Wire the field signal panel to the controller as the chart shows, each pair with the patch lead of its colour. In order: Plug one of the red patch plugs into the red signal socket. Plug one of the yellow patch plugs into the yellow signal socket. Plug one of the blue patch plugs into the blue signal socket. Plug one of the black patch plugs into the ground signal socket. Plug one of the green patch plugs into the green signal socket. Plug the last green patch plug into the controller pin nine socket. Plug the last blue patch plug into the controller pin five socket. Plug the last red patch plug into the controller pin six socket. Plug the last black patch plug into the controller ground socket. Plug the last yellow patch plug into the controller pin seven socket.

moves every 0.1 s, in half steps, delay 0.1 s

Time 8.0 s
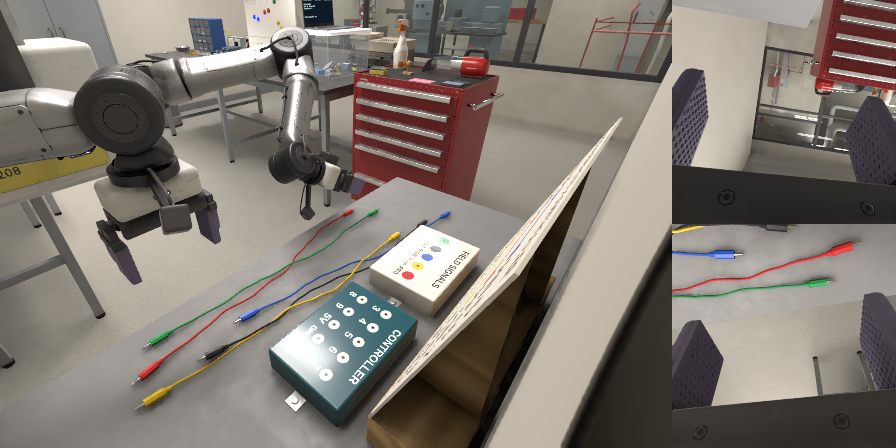C533 R449570336500600500434500425094e371530311 L506597445564550558432500574094e472530488

R500536500e500536500 L500534500e500536500
R500530500e501532502 L500528500e498532501
R500518500e499524503 L500518500e498526504
hold
hold
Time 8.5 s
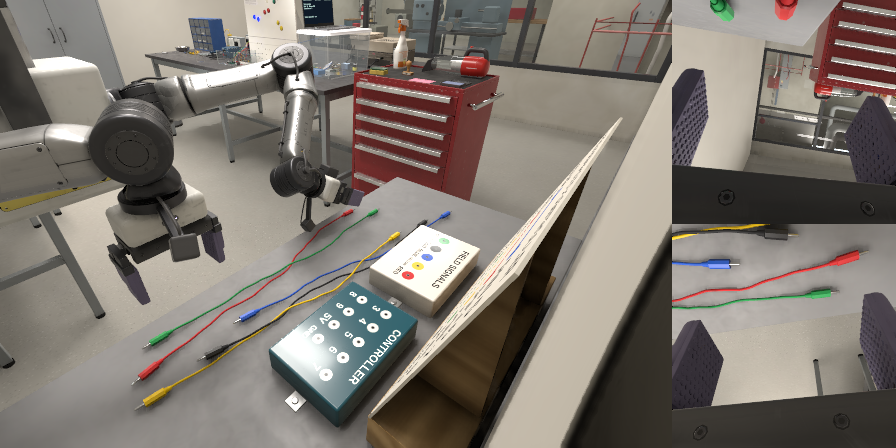C533 R449577336500600500434500425094e371539311 L506604445564550558432500574094e472539488

hold
hold
L500504500502500499460
L504520495502496499460e507518488
L508538490500494500460e511534483
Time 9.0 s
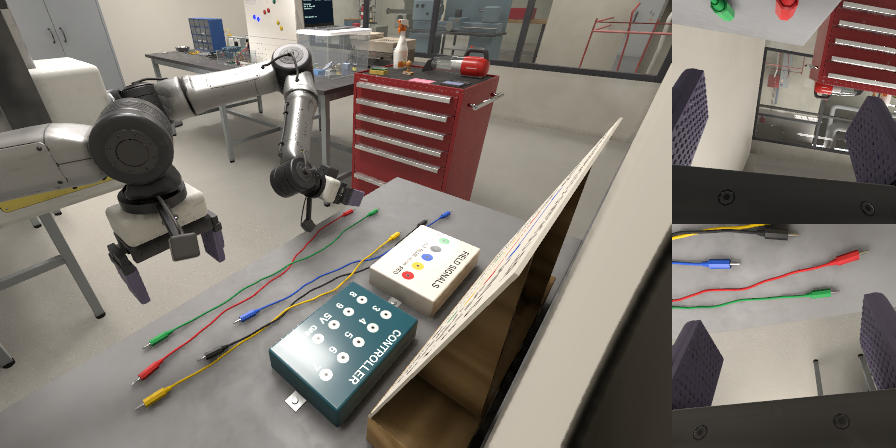C533 R449577336500600500434500425094e371539311 L506604445564550559432500573094e472539488

L506550491500494500460
L502550496500496500460
L500542500500498500460
L500530500500500500460
L500516500500500500463
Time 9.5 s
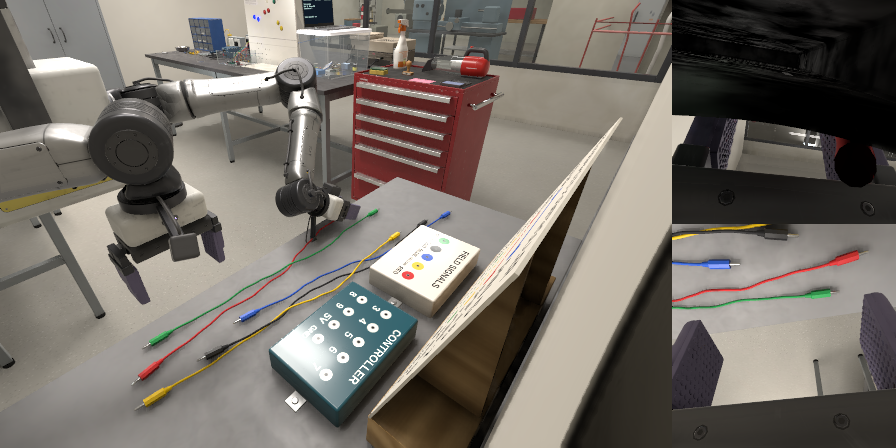C533 R449577336500600500434500425094e371539311 L507616444561550562429500571052e475547483

hold
L500508500500500500460
hold
hold
hold
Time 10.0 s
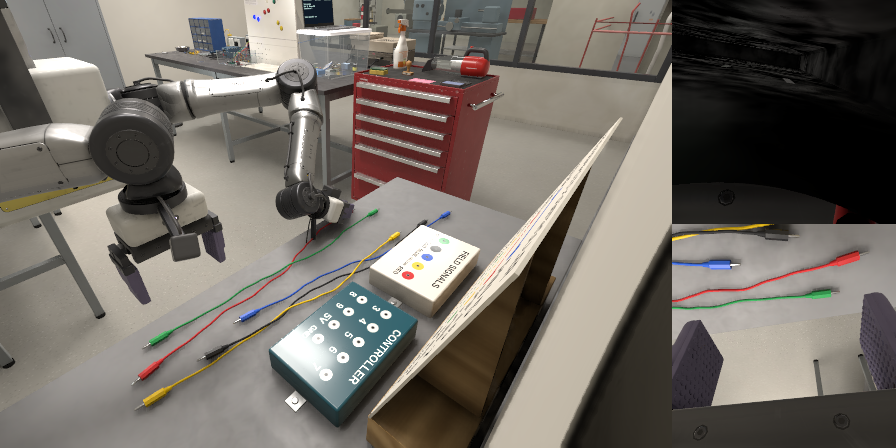C533 R449577336500600500434500425094e371539311 L507616443561549562429500570011e475547482

hold
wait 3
L499492503
L499474503498498504500
L502448496493494507500
L508432487486486512500
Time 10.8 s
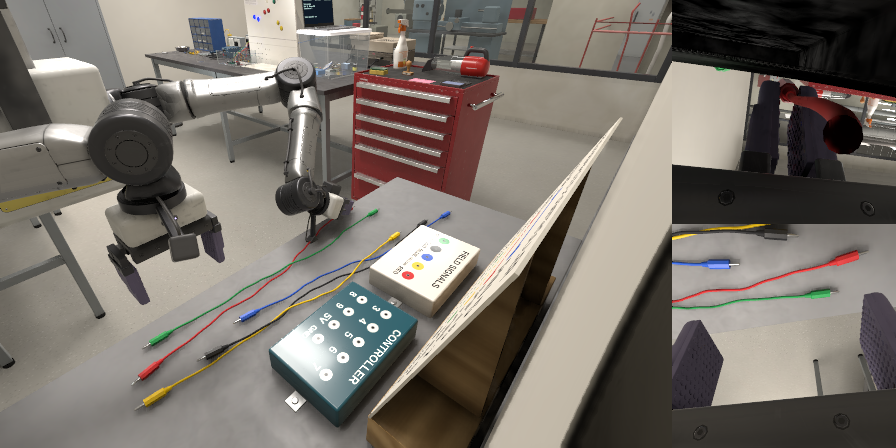C533 R449577336500600500434500425094e371539311 L507613444560551562428499570010e474546484

L519426463475476519500
L526430439466466525500
L531444421458462528500e505474451
L534460415453460527500
L534470415451458523500
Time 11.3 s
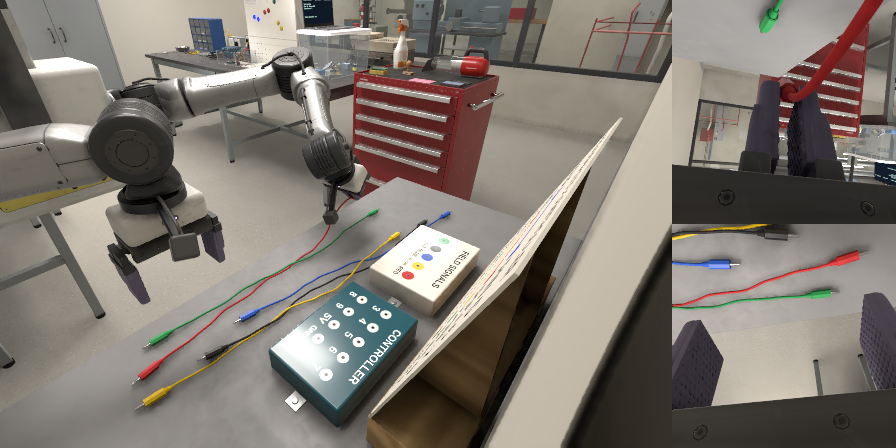C533 R449577336500600500434500425094e371539311 L513596430531577556413500549010e474540481

L534478417448458520500
L533482420445458515500
L531484421445458511500
L530484422445458508500
L527486422445458503500e502508484
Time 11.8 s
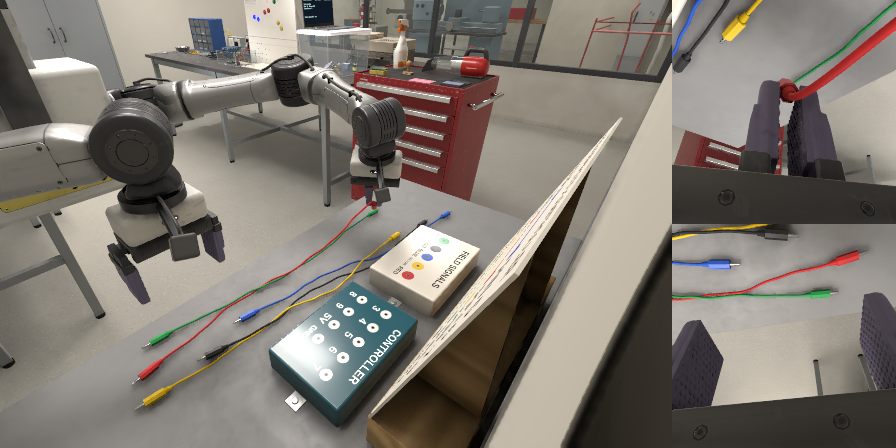C533 R449577336500600500434500425094e371539311 L521590409502598519401500512010e476541469

L525490423446458498500
L524492424445458493500
L524500424446458491500
L522510425448460487500
L520524429459468486500
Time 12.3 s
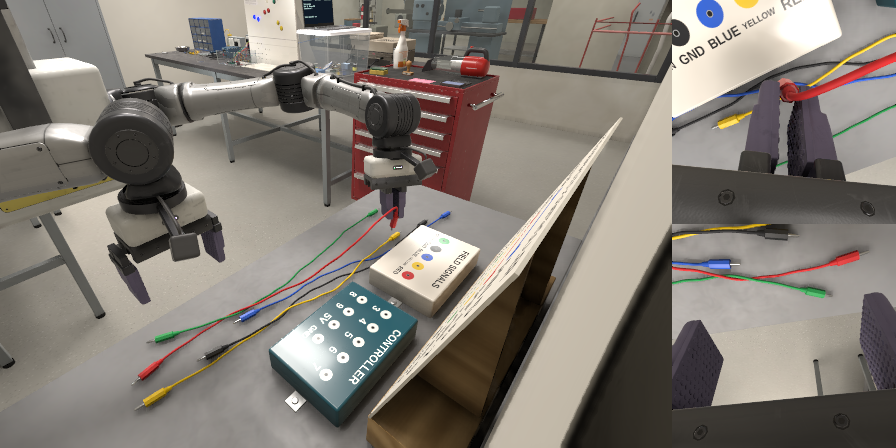C533 R449577336500600500434500425094e371539311 L528588388507596472403500475010e476545467

L518536437471476488500
L515544451482486491500e503520479
L512544468489492495500
L510538479
L507530486
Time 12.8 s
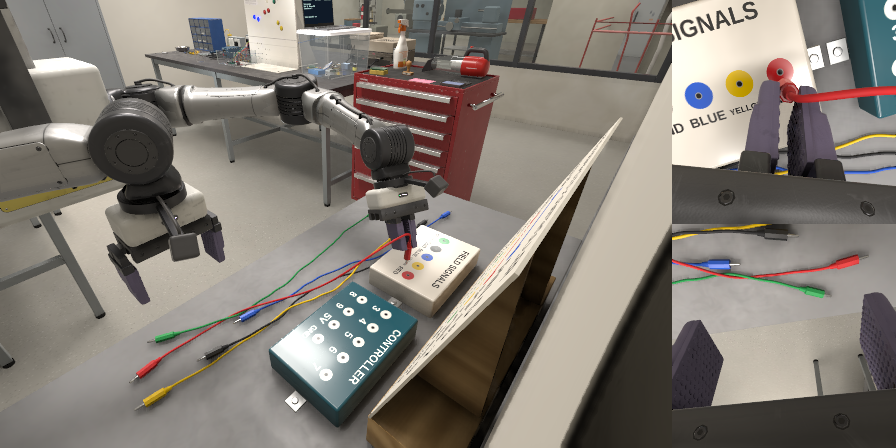C533 R449577336500600500434500425094e371539311 L532597375520587456409500459010e477551464

L503516491
hold
hold
hold
hold
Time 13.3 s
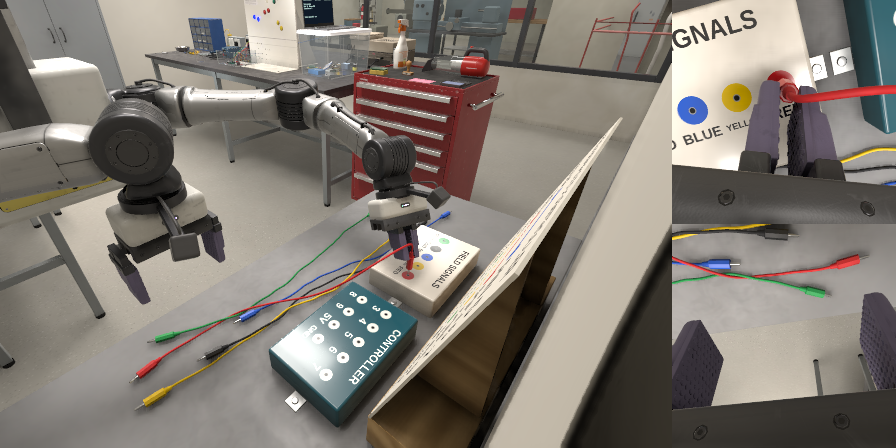C533 R449577336500600500434500425094e371539311 L533600374520587456409500459010e477553461

hold
L499502503501500497500
L499504503
L501508502
L500510500
L500510500
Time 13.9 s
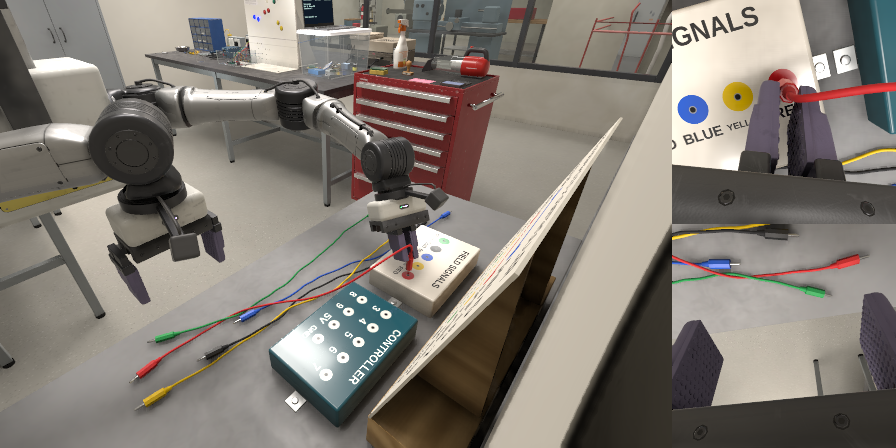C533 R449577336500600500434500425094e371539311 L533601374521587456409501459010e477553462

L500510500
L500512500
L500514500
L500516500
L498516501
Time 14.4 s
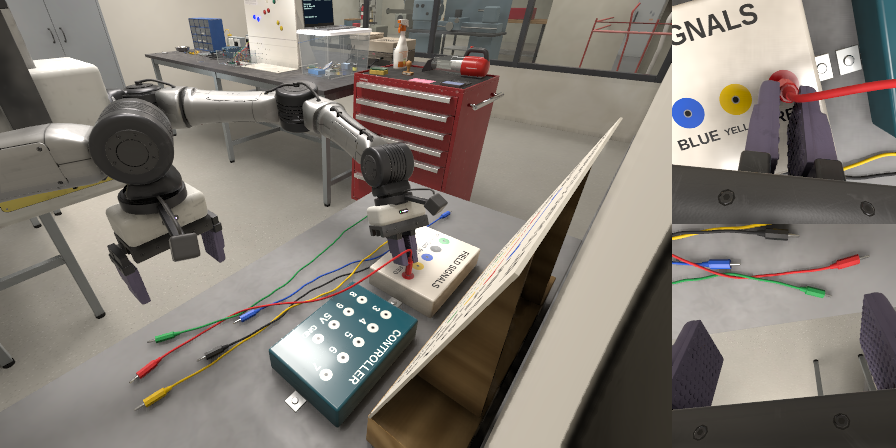C533 R449577336500600500434500425094e371539311 L533603374521587456409501459010e477555462

L498518501
L497520502
L497522502
L497520502
hold
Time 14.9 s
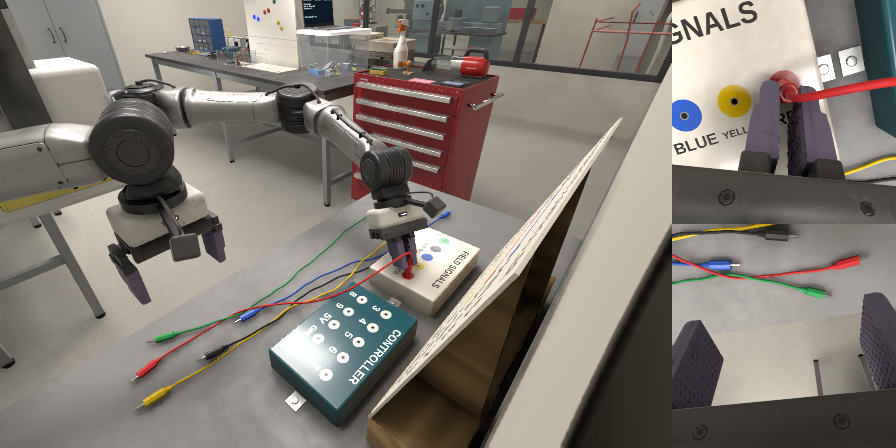C533 R449577336500600500434500425094e371539311 L533605374521587455409501459010e477556462

hold
L497508502
L498502501503500501514
L498500501503500501510
hold
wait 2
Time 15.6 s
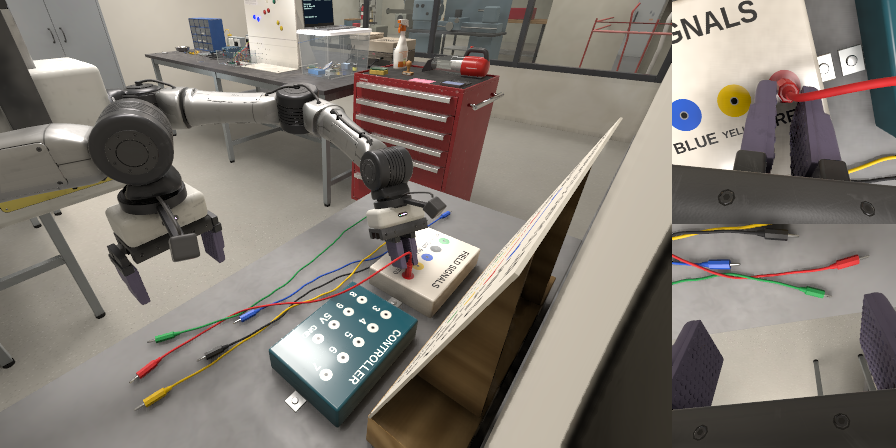C533 R449577336500600500434500425094e371539311 L533605374521587455409501459018e477556462

hold
hold
hold
R496480501499500498500 L497486507
R489460502498500497500 L493470514
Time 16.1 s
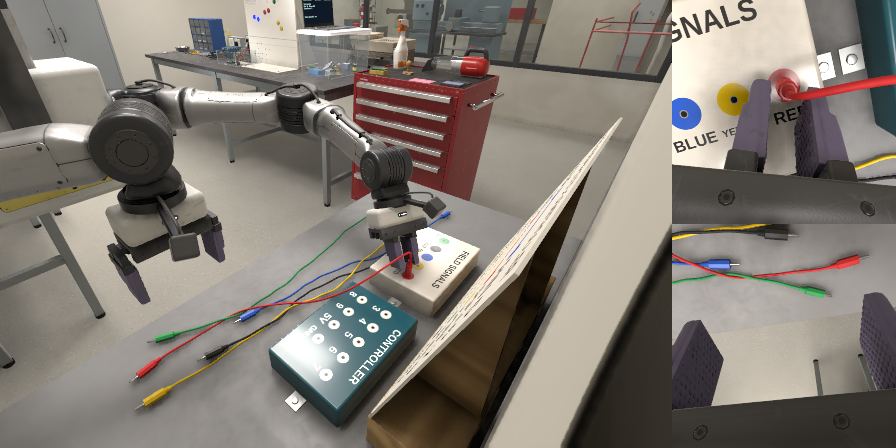C533 R449577336500600500434500425094e371539311 L532605374521587456409501459020e477556462

R485438503493500493500 L491454526502504503500
R482428502491500489500 L486444533508508504524e499468524
R481418503488500486500 L484436544523520509500e497456509
R479416502488500486500 L481436551539532512500
R479412502487500484500 L483448554549540513500
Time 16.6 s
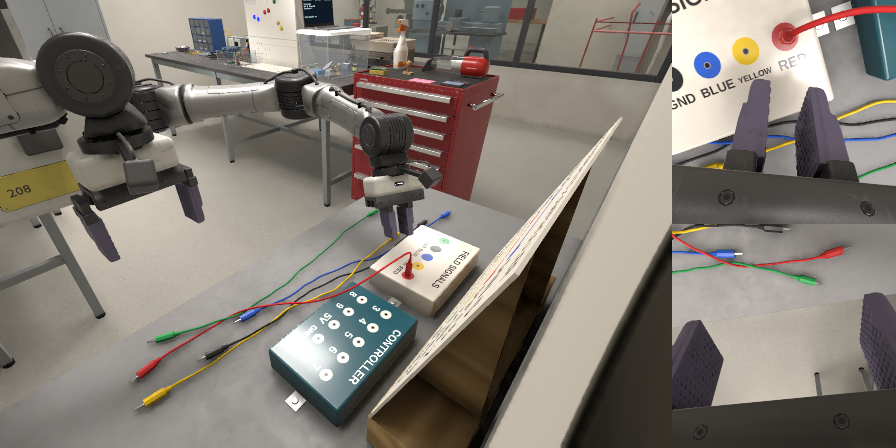C533 R444559337509599492434500425094e367530310 L529591383513592464405501469026e477549467

R479412502486500486500 L486464558553542510500
R479414502486500486500 L489480563555542507500
R481414503487500484500 L493488565555542504500
R481414503487500484500 L499494563555542499500
R479414502487500484500 L503498563554542495500
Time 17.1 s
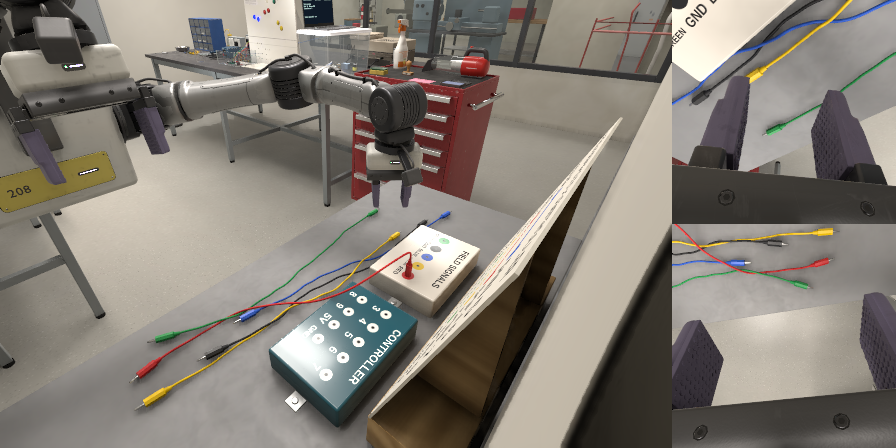C533 R439536338523595481434500425094e360517311 L526584399502600508400501506044e476541460

R479420502489500488500 L505502562555542489500e497480495
R482428502491500489500 L507508560556542487500e495480503
R486442504493500493500 L508516552553542482500
R488454503495500496500 L511528545550542478500
R494474502 L513540534548542475500
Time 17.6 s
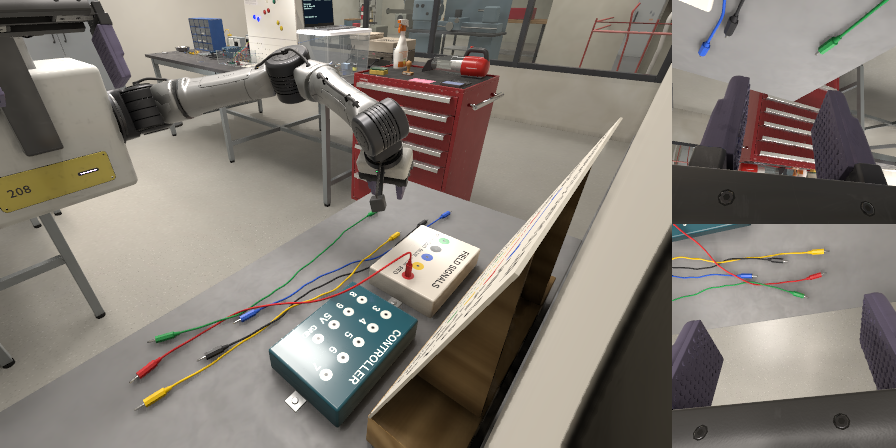C533 R434518338531591473434500425094e354506313 L528586414524584548410501543044e475536460

R497490499 L514548522546540472500
L516556509540538471500
L514562500533534473500
L512558497523524480500e505538489
L511546498511514488500
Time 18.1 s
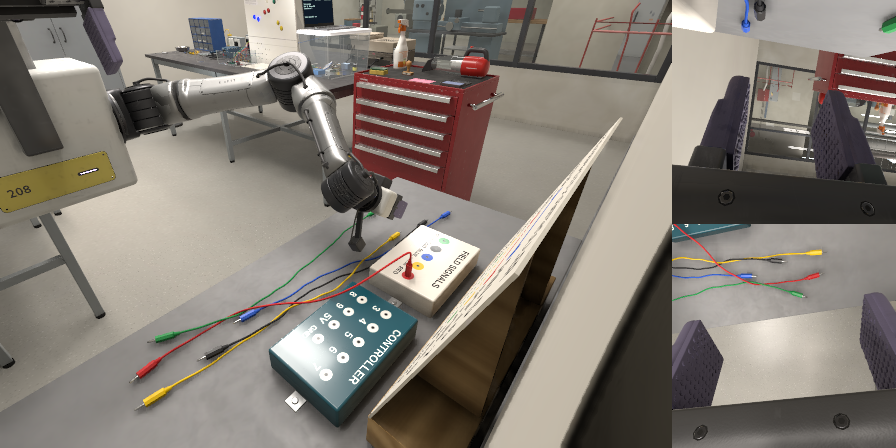C533 R434515338532591472434500425094e353505314 L532600417559554559429500571044e475541459

L507528500504506495500
hold
hold
hold
L503508501494498499475
L507516500486494497500
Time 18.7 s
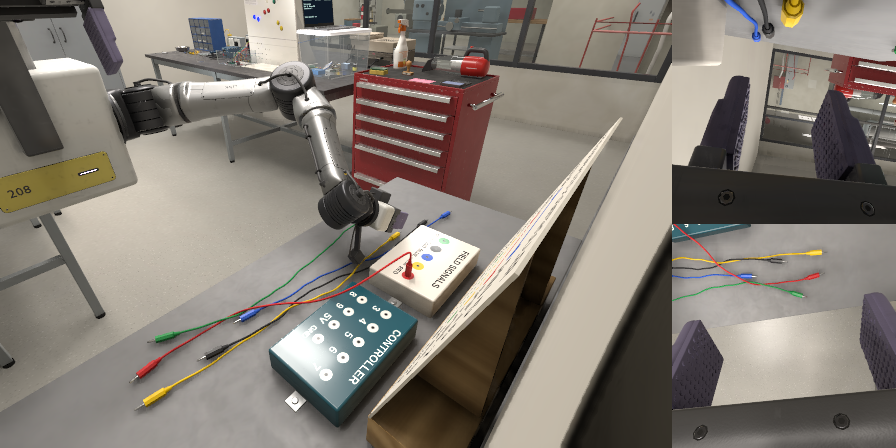C533 R434515338532591472434500425094e353505314 L533605417564550558432500574044e476545458

L506524501481492496500
L503526501479492494500
L500532500485496496500
L500532500492498498500
L498528501496498501500
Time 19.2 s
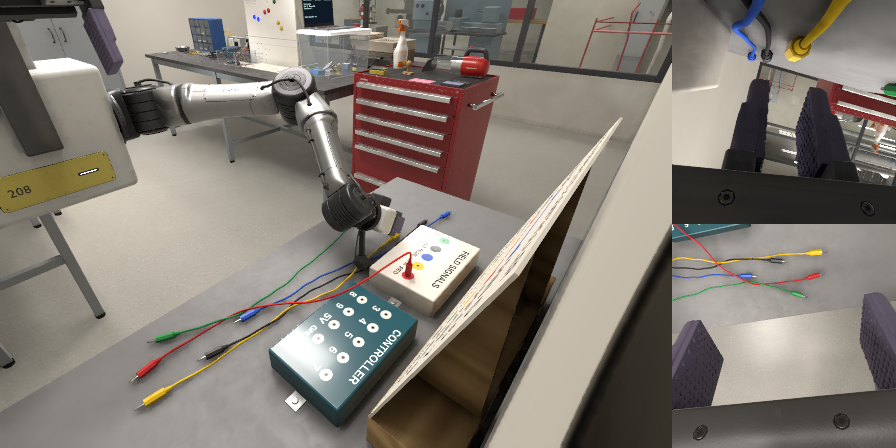C533 R434515338532591472434500425094e353505314 L534611417563556554429513569019e477549460

L500522500
L500512500
hold
hold
L501500502500500500481
